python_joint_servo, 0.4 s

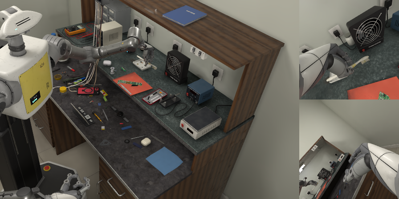R joints -16 45 4 122 122 -39 18, 452 -253 250, 0 100 0, 100 0 0, 14, tips 16 29 122, 18 72 123, 6 47 80, -11 44 72. L joints -1 53 24 112 30 -98 59, 459 682 269, 8 -10 -99, -48 -88 5, 6, tips 17 -39 134, 25 -61 136, 6 -60 135, -11 -60 131. Torso joints 773. Base. Camera 866 -952 1341, -17 75 -63, 95 29 9
right.servo_j([-0.275, 0.786, 0.077, 2.135, 2.136, -0.678, 0.306])
right.gripper.move(0.014)
right.move_thumb(0.016, 0.029, 0.122)
right.move_index(0.018, 0.072, 0.123)
right.move_middle(0.006, 0.047, 0.080)
right.move_ring(-0.011, 0.044, 0.072)
left.servo_j([-0.025, 0.920, 0.414, 1.951, 0.528, -1.706, 1.023])
left.gripper.move(0.006)
left.move_thumb(0.017, -0.039, 0.134)
left.move_index(0.025, -0.061, 0.136)
left.move_middle(0.006, -0.060, 0.135)
left.move_ring(-0.011, -0.060, 0.131)
torso.move(0.773)
base.move(0.000, 0.000, 0.000)

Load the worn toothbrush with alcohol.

right.servo_j([-0.274, 0.787, 0.076, 2.134, 2.136, -0.678, 0.307])
right.move_thumb(0.017, 0.029, 0.122)
right.move_index(0.017, 0.071, 0.123)
left.servo_j([0.042, 1.025, 0.403, 1.681, 0.443, -1.688, 1.077])
left.gripper.move(0.000)
left.move_thumb(0.015, -0.062, 0.125)
left.move_index(0.023, -0.049, 0.131)
left.move_middle(0.006, -0.054, 0.133)
left.move_ring(-0.011, -0.057, 0.130)
